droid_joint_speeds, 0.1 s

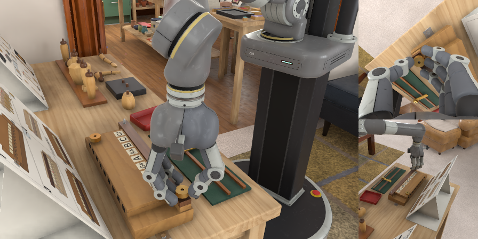R joints 13 67 63 67 -85 90 74, 743 203 79, 0 0 -100, 56 -83 0, 21, tips 0 -21 175, 30 15 176, 0 23 178, -30 16 176. Torso joints 720. Camera 1088 527 476, -63 -62 -48, -71 71 1

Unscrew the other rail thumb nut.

[-0.01, 0.05, 0.04, -0.03, -0.07, 0.06, -1.85, 0.96, 0.000, 0.000, 0.000, 0.000, 0.000, 0.000, 0.000, 0.000, 0.000, 0.000, 0.000, 0.000, 0.012]
